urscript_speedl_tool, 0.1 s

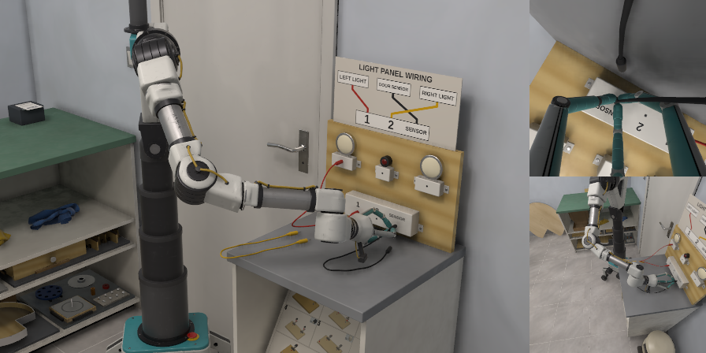R 359 877 1890, 65 33 68, -72 0 69, 4, tips 0 -9 198, 6 3 198, -8 5 198. Base. Camera 927, 0 35 94, 100 0 0

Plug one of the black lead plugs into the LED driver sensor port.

speedl(in_tool([0.002, 0.001, -0.007, 0.00, 0.00, 0.00]), a=5)
rq_move(236)
set_thumb([0.000, 0.032, -0.016])
set_index([-0.036, -0.020, -0.025])
set_middle([0.036, -0.020, -0.025])
set_base([0.000, 0.000, 0.00])
